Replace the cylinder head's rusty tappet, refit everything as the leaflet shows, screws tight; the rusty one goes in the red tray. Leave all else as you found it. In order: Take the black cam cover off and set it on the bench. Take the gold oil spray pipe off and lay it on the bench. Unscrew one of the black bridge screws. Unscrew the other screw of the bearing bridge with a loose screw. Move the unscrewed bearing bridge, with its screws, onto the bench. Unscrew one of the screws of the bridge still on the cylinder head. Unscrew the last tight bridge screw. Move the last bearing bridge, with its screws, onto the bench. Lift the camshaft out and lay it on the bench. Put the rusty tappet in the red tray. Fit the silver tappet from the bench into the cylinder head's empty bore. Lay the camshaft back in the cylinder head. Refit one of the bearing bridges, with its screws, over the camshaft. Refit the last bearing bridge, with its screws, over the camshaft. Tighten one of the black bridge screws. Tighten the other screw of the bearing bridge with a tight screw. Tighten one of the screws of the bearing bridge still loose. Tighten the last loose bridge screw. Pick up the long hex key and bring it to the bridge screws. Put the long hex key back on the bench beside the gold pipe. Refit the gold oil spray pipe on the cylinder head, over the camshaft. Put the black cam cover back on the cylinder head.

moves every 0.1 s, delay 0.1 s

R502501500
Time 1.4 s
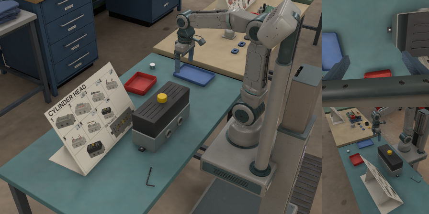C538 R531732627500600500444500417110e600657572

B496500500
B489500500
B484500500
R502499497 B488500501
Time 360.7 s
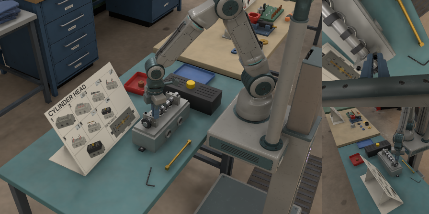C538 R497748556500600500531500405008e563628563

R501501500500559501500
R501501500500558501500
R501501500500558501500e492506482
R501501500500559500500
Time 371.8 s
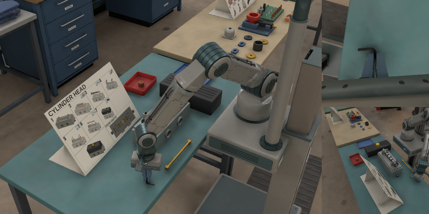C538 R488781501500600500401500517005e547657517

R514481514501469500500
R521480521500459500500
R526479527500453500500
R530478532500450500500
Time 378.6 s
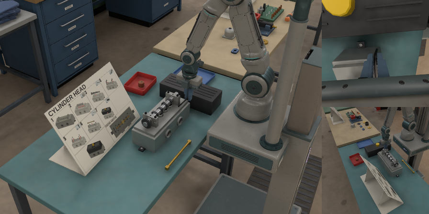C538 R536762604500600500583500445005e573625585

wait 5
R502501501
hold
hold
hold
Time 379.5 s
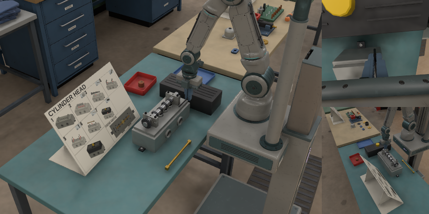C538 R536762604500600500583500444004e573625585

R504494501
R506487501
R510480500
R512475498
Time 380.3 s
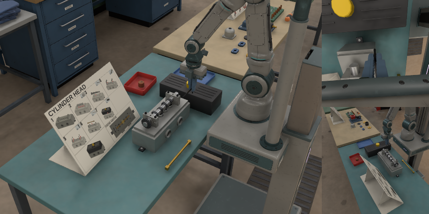C538 R539746600500600500583500444004e590619576

R477478483
R472482482
R473489483
R477497486
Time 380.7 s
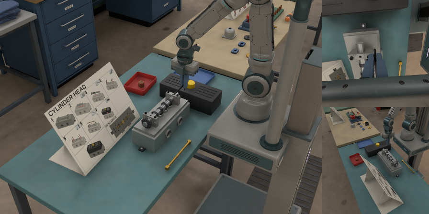C538 R527737593500600500583500445004e593619573

R483504491
R488509495
R494508498
hold
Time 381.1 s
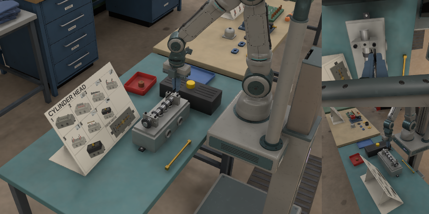C538 R520739589501600500583500445004e586620574

hold
hold
R505501504
R507502507
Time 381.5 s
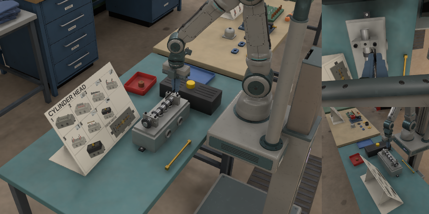C538 R520739589500600500583500445004e585620575

R506503506
R503504502500501501500
R501505500500507500500
R501504500500512500500
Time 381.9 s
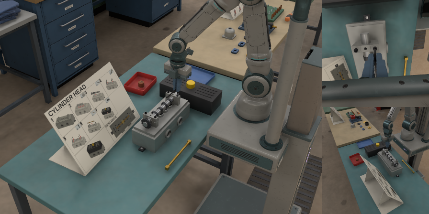C538 R521741591500600500582500443004e586620575

R501503501500511500500
R502502501500508500500
R501501501500506501500
R501501501500505501500
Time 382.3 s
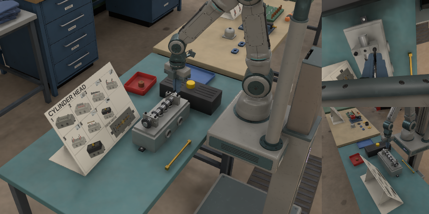C538 R521742591500600500572500431004e584620575

R501502501500505500500
R501502501500506500500
R501503501500510500500
R501504501500513500500
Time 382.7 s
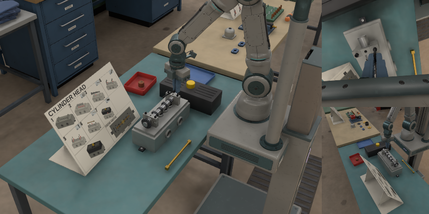C538 R521742591500600500566500425004e584621575

R501504501499511500500
R502504500499507500500
R502503501500506500500
R502501501500506500500
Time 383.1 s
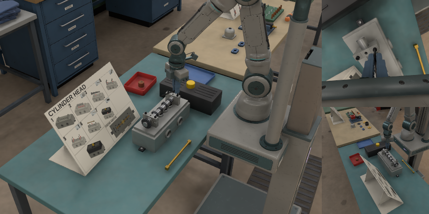C538 R521743591500600500554500416004e583621576

R502501501500505500500
R502502501500506500500
R502502501500510500500
R502502502500514500500
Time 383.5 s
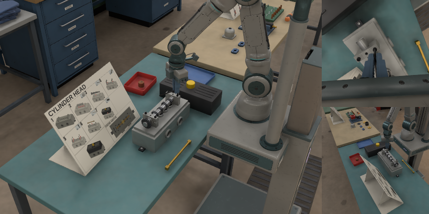C538 R520743592500600500546500411004e583621576

R502502502500516500500
R502502502500517500500
R502502502500517500500
R502502502500517500500
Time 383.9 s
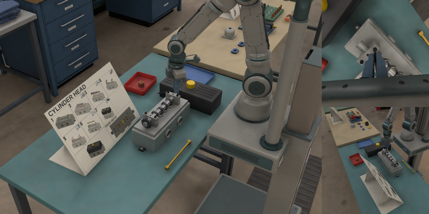C538 R520743592499600500524500403004e583621575

R502502502500517500500
R502502502500516500500
R502502501500511500500
hold
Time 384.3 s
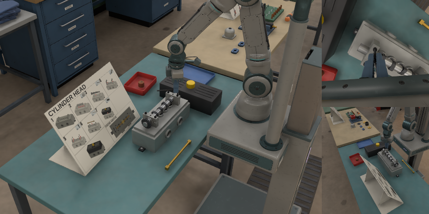C538 R520743592499600500503500400005e583621575

hold
R502502500499495500500
R502502500499490500500
R502501500500492500500
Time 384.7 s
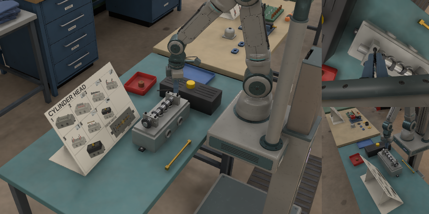C538 R520743592499600500507500400005e583621575

R502500500
R502498500
R502495501
R502493501
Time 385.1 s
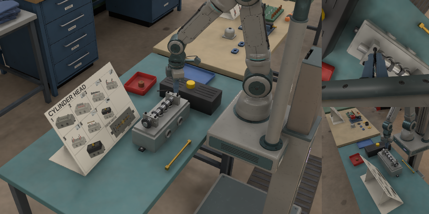C538 R520742592499600500512500401004e583621575

R502493501500498500500
R500491501500490500500
R497490502500481500500
R490490504500472500500
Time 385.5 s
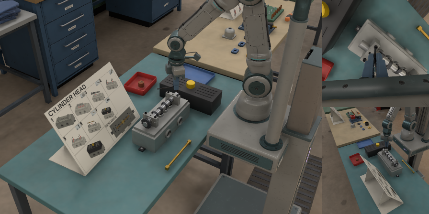C538 R520738593500600500522500402004e585620574

R484493507500465500500
R482498508500464500500
R484503507500466500500
R491507505500473500500
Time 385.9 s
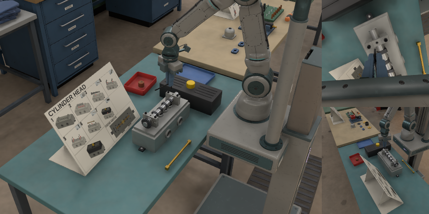C538 R513736595500600500567500425004e582621576

R497509503500481501500
R500506501500489501500
R501502500
hold
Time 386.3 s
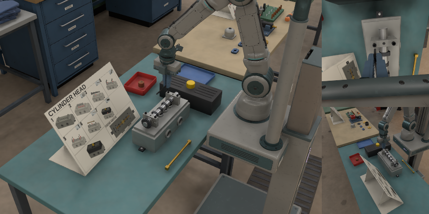C538 R510739596500600500583500444004e578622579

hold
R503503503
R505505505
R504505504
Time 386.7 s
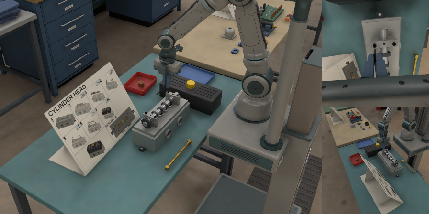C538 R511739597500600500583500444004e578622579

R502504502500501500500
R501504501500507500500
R501504501500513500500
R501504501500515500500
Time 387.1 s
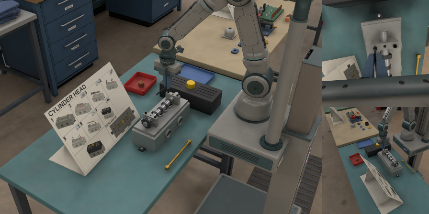C538 R511741598500600500579500438004e577623579

R501504501500516500500
R501504501500516500500
R501504501500516500500
R501504501500516500500
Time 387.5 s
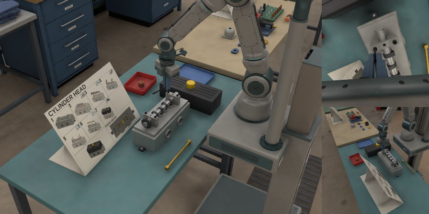C538 R511743598500600500562500421004e575623579

R501502501500516500500
R501502501500516500500
R501502501500515501500
R502501500500495500500
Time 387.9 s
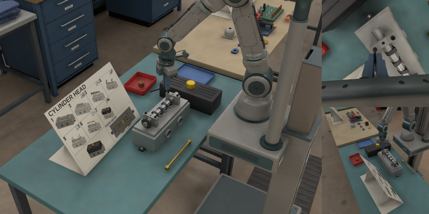C538 R510743598500600501542500409004e574623579

hold
hold
hold
hold
R501501501499506500500
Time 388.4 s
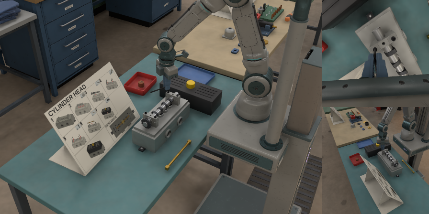C538 R510743598500600501548500412004e574623579

R501502501499513500500
R501502501500515501500
R501502501500516501500
R501502501500516500500
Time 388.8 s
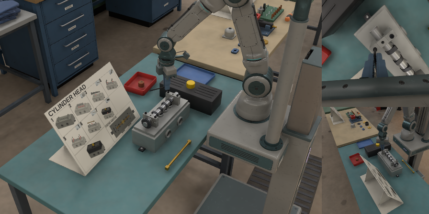C538 R510743599500600500532500405005e574623579

R501502501499515500500
R501502501499510500500
R501502500500505500500
hold
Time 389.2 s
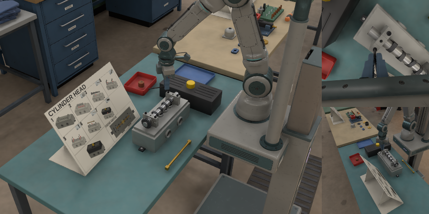C538 R510743599500600500517500401005e574624578

hold
R502502500499495500500
R502502499499490500500
R502501499500492500500
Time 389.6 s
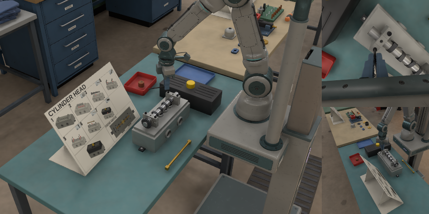C538 R510743599500600500521500402005e574624578

R502500500
R502498500
R502496500
R502494500
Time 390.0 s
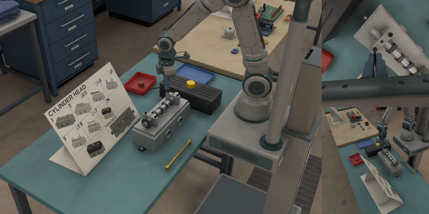C538 R510742599500600500526500403004e574623578

R501492499500499500500
R498488496500496500500
R495483490500492500500
R489484480500487500500
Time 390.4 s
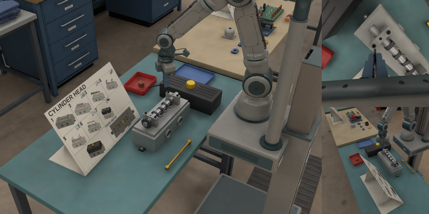C538 R509738597500600500530500405004e577623577

R482487469500484500500
R476491459500481500500
R473495453499479500500
R472499451499478500500
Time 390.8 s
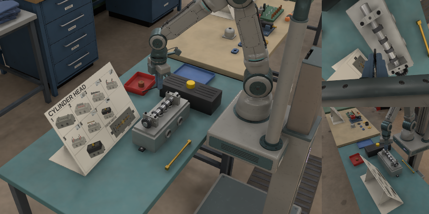C538 R500732582501600500554500416004e576623575

R472502452500478501500
R476507459500481501500
R482511467499484501500
R489514479499488501500
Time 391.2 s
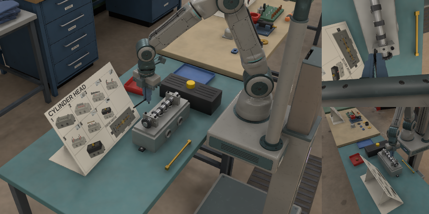C538 R488734563501600500577500436004e566626572

R495515489500492501500
R499510497500496500500
hold
R501500500
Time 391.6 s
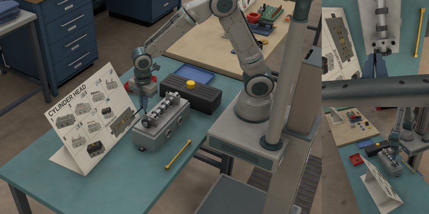C538 R485739559500600500583500445004e560629571

hold
R502501500
R503503504
R504504507
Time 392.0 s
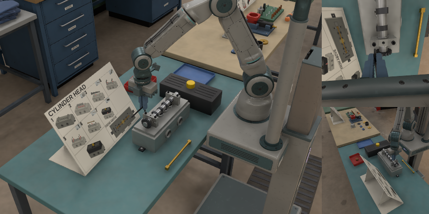C538 R485739559500600500583500444004e559629571

R504504505
R503504502500501501500
R501504501500507501500
R501504501500513500500
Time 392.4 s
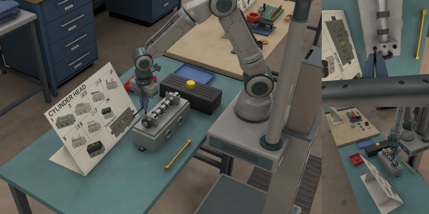C538 R486741560500600500582500443004e559629571

R501504501500515500500
R501504501500516500500
R501504501500516500500
R501504501499516500500
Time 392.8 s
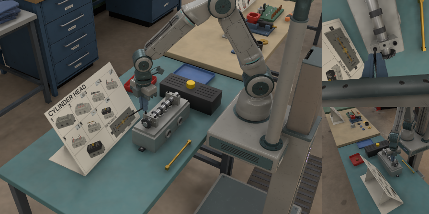C538 R485742561500600500566500425004e558630570

R501504501499516500500
R501505501500516500500
R501505501500516500500
R501505501500516500500
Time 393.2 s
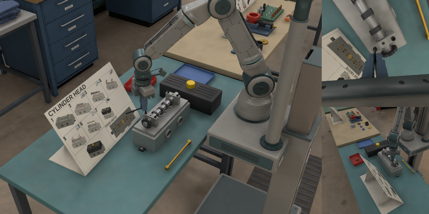C538 R485742561500600500547500411004e558630569

R501505501500516500500
R501505501500516500500
R501505501500516501500
R502505501500516501500
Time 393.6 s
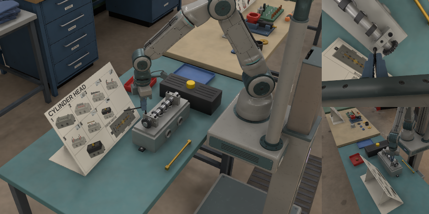C538 R485742562500600500524500403004e558630568

R502505502499516500500
R502502501499515500500
R502502501500509500500
hold
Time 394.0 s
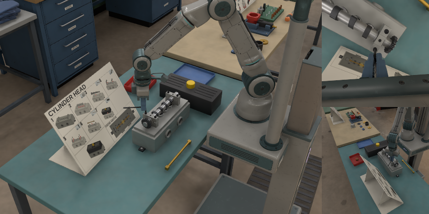C538 R485743562500600500501500400004e558630567

hold
R502502501500507500500
R502502501500514500500
R502502501500516500500
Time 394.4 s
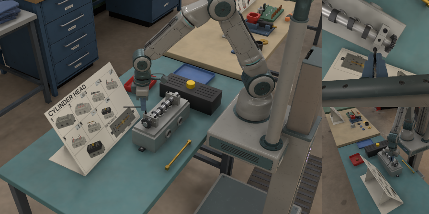C538 R485743562500600500494500400004e558630566

R502501500500496500500
hold
hold
hold
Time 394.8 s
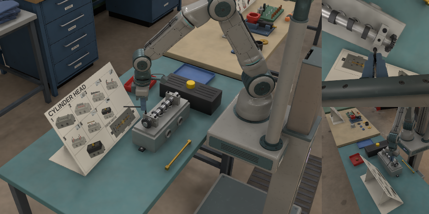C538 R485743562500600500494500400004e558630566

hold
R502501501500506500500
R502502502500513500500
R502502502500515500500
R502502502500515500500
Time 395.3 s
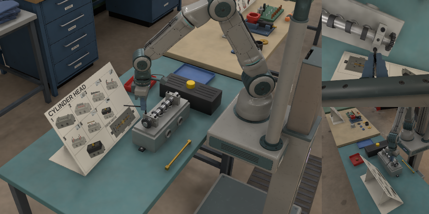C538 R485743563500600500482500402004e558630566

R502502502500516500500
R502502502500516500500
R502502501500511500500
hold
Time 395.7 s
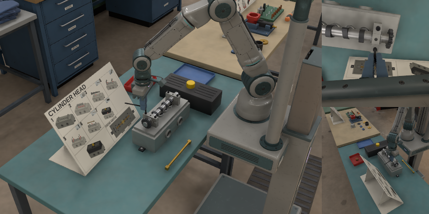C538 R485743563500600500463500407005e558630564

hold
R502502500499495500500
R502502500499489500500
R502501500500491500500
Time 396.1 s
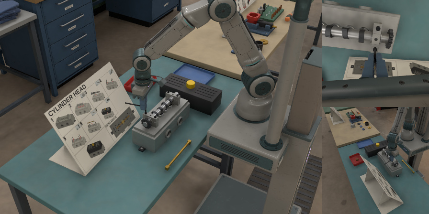C538 R485743563500600500466500406005e558630564

R502500500
R502498501
R502496501
R502494501
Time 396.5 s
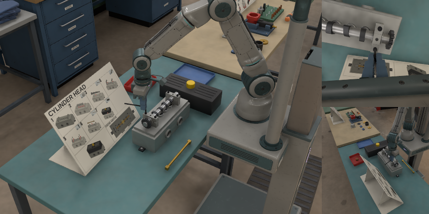C538 R485742563500600500471500404004e558630565

R502493500500498500500
R502492498500490500500
R504491497500481500500
R508491494500471501500
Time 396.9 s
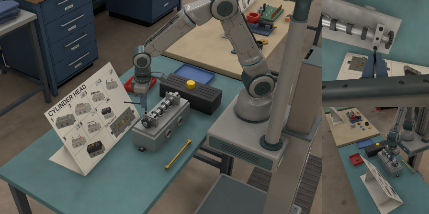C538 R485739562500600500482500402004e560629565

R512492490500463501500
R516494485500456500500
R518497483500453500500
R516502485500457500500
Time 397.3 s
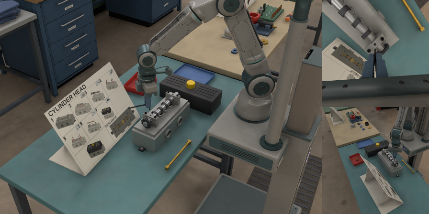C538 R490736557500600500540500408004e565627567

R513505489500463500500
R509507493500471500500
R505508496500479500500
R503506499500489500500
